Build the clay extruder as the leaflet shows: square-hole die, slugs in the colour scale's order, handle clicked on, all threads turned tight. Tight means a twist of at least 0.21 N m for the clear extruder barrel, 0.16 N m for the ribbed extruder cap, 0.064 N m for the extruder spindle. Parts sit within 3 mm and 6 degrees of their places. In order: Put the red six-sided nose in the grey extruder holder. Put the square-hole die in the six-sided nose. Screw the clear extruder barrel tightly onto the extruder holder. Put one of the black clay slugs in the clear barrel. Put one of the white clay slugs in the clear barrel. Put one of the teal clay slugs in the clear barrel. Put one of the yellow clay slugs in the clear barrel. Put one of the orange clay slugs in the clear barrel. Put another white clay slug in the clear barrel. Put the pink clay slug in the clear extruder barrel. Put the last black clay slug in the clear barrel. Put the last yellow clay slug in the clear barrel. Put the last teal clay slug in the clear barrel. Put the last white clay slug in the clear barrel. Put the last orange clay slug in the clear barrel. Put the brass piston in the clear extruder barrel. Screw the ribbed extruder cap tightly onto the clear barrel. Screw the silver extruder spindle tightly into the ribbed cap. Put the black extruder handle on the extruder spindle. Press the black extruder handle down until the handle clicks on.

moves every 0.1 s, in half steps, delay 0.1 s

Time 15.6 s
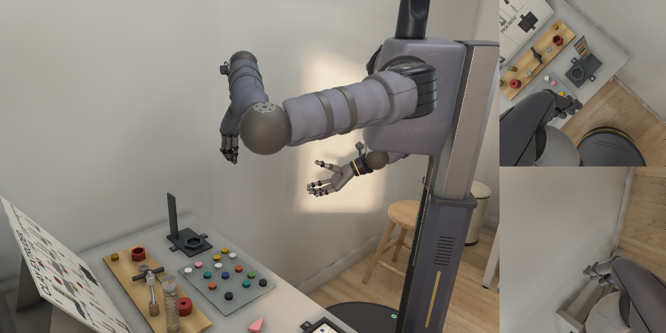C523 R561636558401489492487595529096t515488623i521606624m504606625r487607622l472604602e681582562 L500585498544582536574444538096t515512623i521394624m504394625r487393622l472396602e510549411

L483514493478490516500e488444524
L481512488478490516500e494446519
L480508483480490517500e495448517
L479506479480488517500e497450516
L478502478483488515500e500450515
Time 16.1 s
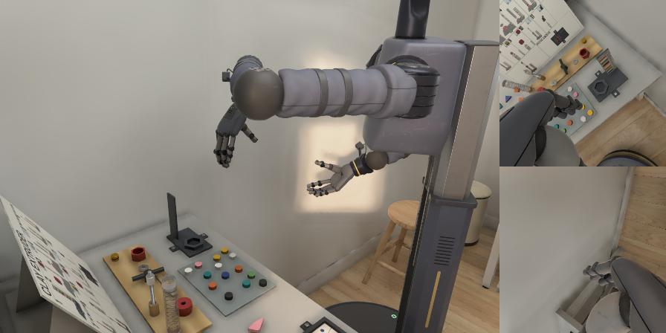C523 R561636558401489492487595529096t515488623i521606624m504606625r487607622l472604602e681582561 L494589494528594521576465554096t515512623i521394624m504394625r487393622l472396602e507534417

L476502476483490515500e501454517
L474500475484490516500e502456513
L475496473487490515500e504460514
L477494474488490513500e505464510
L480494477489490513500e505470512
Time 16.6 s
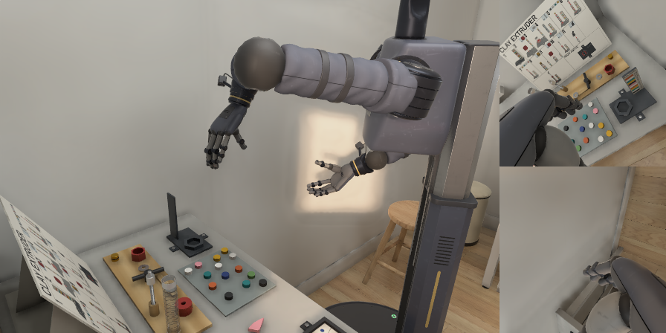C523 R561636558401489492487595529096t515488623i521606624m504606625r487607622l472604602e681582562 L487589487513599509574484566096t515512623i521394624m504394625r487393622l472396602e507522421

L481494479490492512500e505472506
L483494480491494510500e505476506
L485494481493494510500e505478506
L488494484495496509500e505482504
L491496489496496505500e503488503
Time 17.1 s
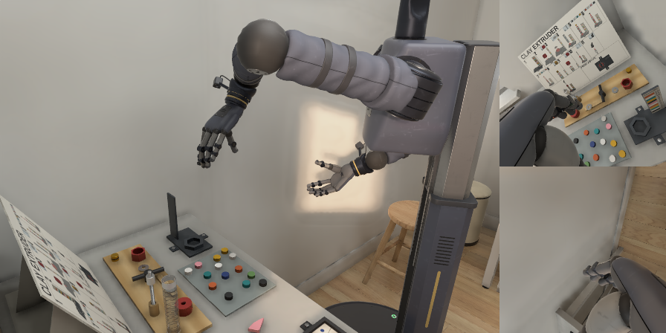C523 R561636558401489492487595529096t515488623i521606624m504606625r487607622l472604602e681582562 L482587481502600502570497572096t515512623i521394624m504394625r487393622l472396602e508514423

L494498492497496503500e501494503
Le501494503
L498498499
hold
hold
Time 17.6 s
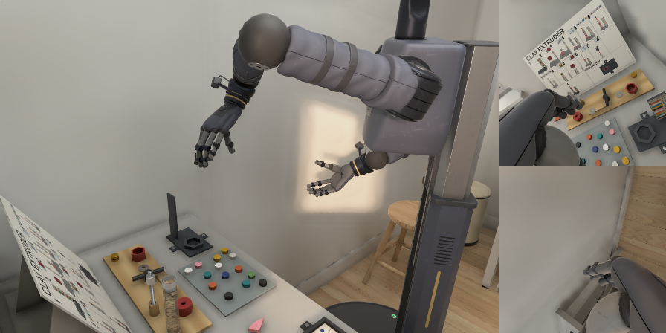C523 R561636558401489492487595529096t515488623i521606624m504606625r487607622l472604602e681582562 L480587480500600500568500573096t515512623i521394624m504394625r487393622l472396602e509512423

hold
B505500506
B519500520
L498502499 B534501536
R489502501 L490506499 B542502545
B539502543
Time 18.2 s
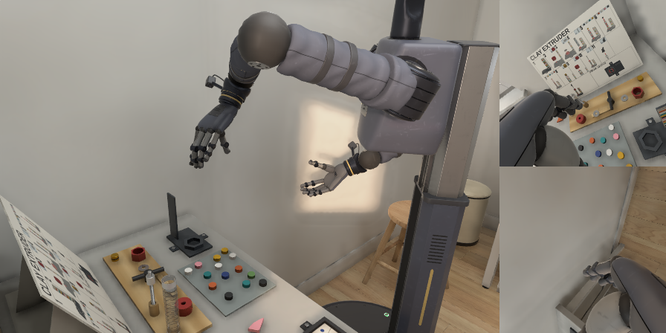C523 R552636557402488486485595528096t515488623i521606624m504606625r487607622l472604602e670582567 L476586474499600500564500576096t515512623i521394624m504394625r487393622l472396602e506512419

L497502497 B527501529
hold
L516490503
R512498503
hold
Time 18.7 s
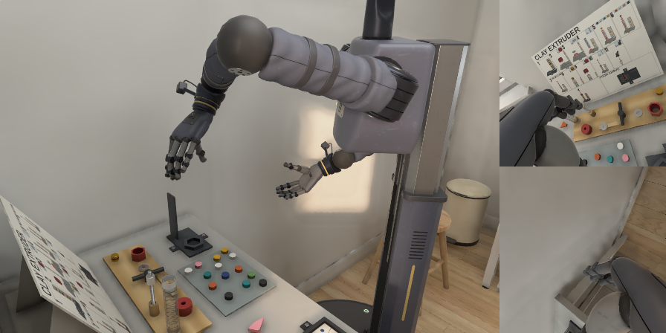C523 R534636553403489478483595527096t515488623i521606624m504606625r487607622l472604602e652582574 L465587463500600501557499582096t515512623i521394624m504394625r487393622l472396602e501512412

hold
hold
hold
hold
hold
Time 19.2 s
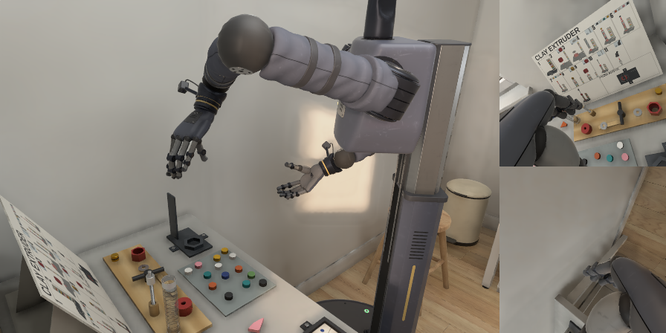C523 R534636553403489478483595527096t515488623i521606624m504606625r487607622l472604602e652582574 L465587464500600500557500582096t515512623i521394624m504394625r487393622l472396602e501512412

L498502499
L498502499
L500500500r500504501
Li501500500m501500500r500524499l501512505
Li502500500m502500500r501558481l505543504
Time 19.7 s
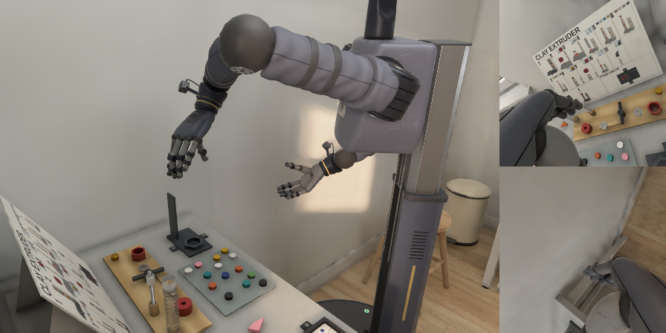C523 R534636553403489478483595527096t515488623i521606624m504606625r487607622l472604602e652582574 L465587464500600500557500582096t515512623i521394624m504394625r487394622l472396602e501512412

Lr502561455l507563481
Li502500500r503540449l506551455
Ll502524457
Lr501501487l500502476
Ll501500494
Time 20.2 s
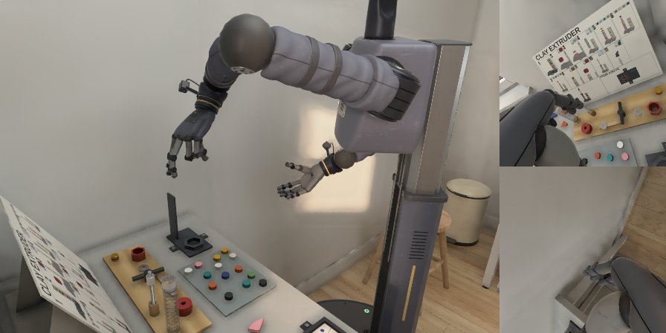C523 R534636553403489478483595527096t515488623i521606624m504606625r487607622l472604602e652582574 L465587464500600500557500582096t515512623i524395624m506394625r490460572l479462568e501512412

L498500499500502500500t500495501i500509501m500506500r500500496l501500496
L494498499500506500500t500488501i500515501m500512500
L483506498500512500500i500514500m500512500
L462538500500518500500t500487500i500511500m500512500
L446570501500524500500t500487500i500512500m500512500
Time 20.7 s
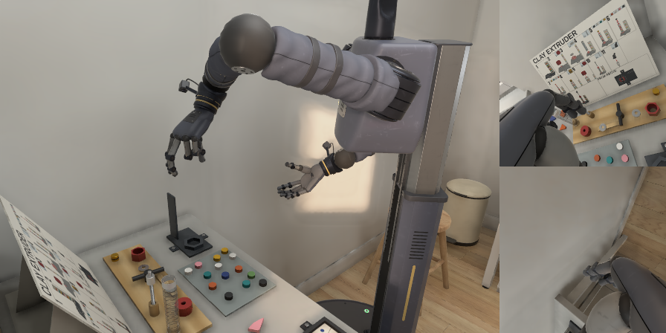C523 R534636553403489478483595527096t515488623i521606624m504606625r487607622l472604602e652582574 L463587464500600500561500579081t515502624i524408625m506404625r490460566l479461560e502513411

L437586501500526500500t500486500i500512500m500512500e484542510
L433590501500528500500t500488500i500505500m500512500
L433590501501528503500t500495500i500504500m500505500
L436590500501528503500t500497500m501504500
L436590500502528501500t500495500i500505500m500503500l500500499e487554518
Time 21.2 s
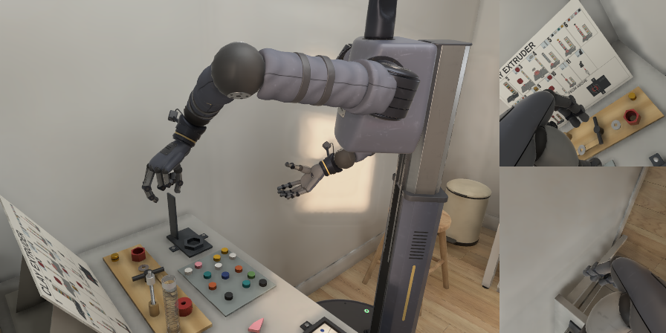C523 R534636553403489478483595527096t515488623i521606624m504606625r487607622l472604602e652582574 L447609464501600500578499562050t515485624i524421625m506421625r490460566l479461560e497525414

L436590500500530500500t500501500i500501500m500501500e487556523
L437584501499530502500t500499500m500501500e492570516
L445580500501528503500t500501500e497572512
L456578499501526503500
L469570500501520503500
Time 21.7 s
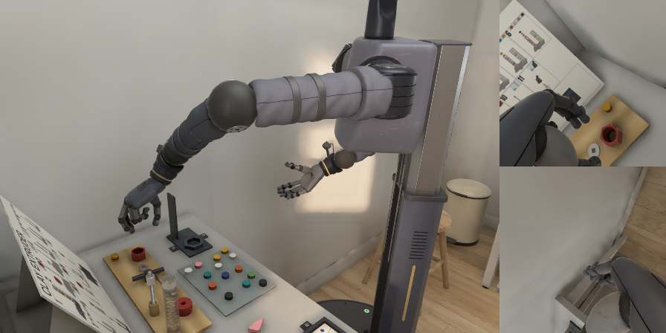C523 R534636553403489478483595527096t515488623i521606624m504606625r487607622l472604602e652582574 L431632464501600500592499540046t515484624i524423625m506422625r490460566l479461559e495542418

L484558501501514503500
L493540501
hold
L500504500500502500500
hold
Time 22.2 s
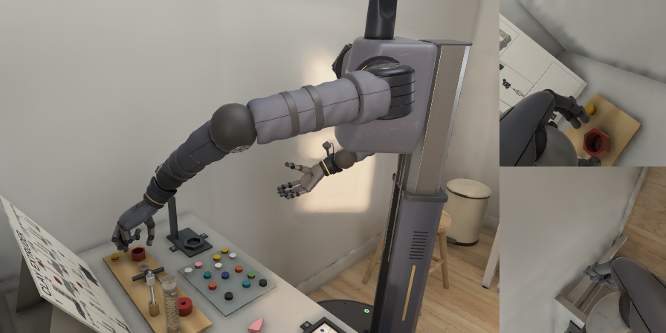C523 R534636553403489478483595527096t515488623i521606624m504606625r487607622l472604602e652582574 L426645464500600500596500529046t515484624i524423625m506423625r490460566l479461559e495551421

hold
L500510500
L500518500
L500520500
L498518499
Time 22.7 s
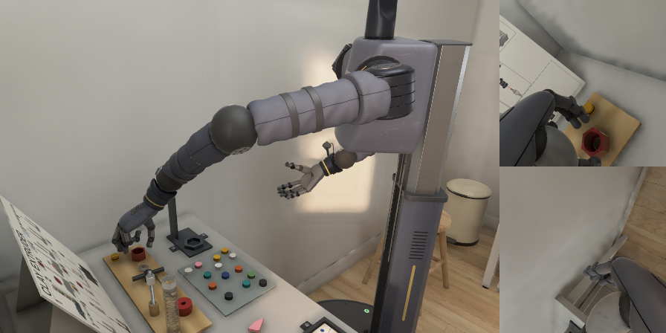C523 R534636553403489478483595527096t515488623i521606624m504606625r487607622l472604602e652582574 L426647464500600500596500528046t515484624i524423625m506423625r490460566l479461559e495553422

L500514500502502501500e500502504
L502512501
L500506500500500500500
hold
hold
